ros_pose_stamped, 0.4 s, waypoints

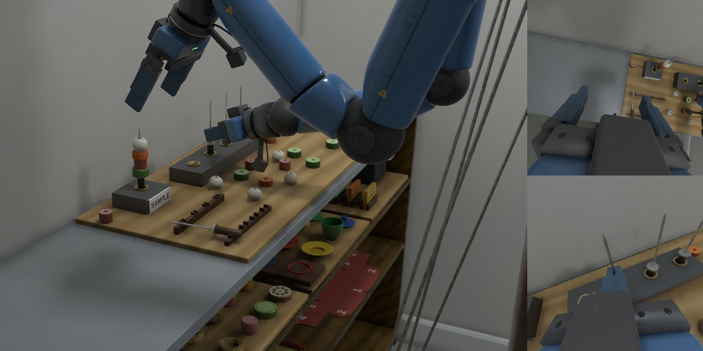R 584 -332 94, 83 -42 -37, -46 -89 0, 2. L 549 118 308, 49 -10 -87, -21 -98 0, 94. Base. Camera 108 1289 651, 20 -91 -36, -97 -22 2
right_pose: {position: {x: 0.5843, y: -0.3320, z: 0.0939}, orientation: {x: 0.805, y: -0.195, z: 0.545, w: 0.130}}
right_gripper: {position: 0.0022}
left_pose: {position: {x: 0.5487, y: 0.1179, z: 0.3081}, orientation: {x: 0.960, y: -0.101, z: 0.258, w: 0.025}}
left_gripper: {position: 0.0940}
base: {forward: 0.0000, left: 0.0000, turn_left: 0.000}

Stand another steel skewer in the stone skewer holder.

right_pose: {position: {x: 0.5841, y: -0.3328, z: 0.0926}, orientation: {x: 0.806, y: -0.192, z: 0.544, w: 0.129}}
right_gripper: {position: 0.0182}
left_pose: {position: {x: 0.5492, y: 0.1176, z: 0.3078}, orientation: {x: 0.961, y: -0.101, z: 0.258, w: 0.025}}
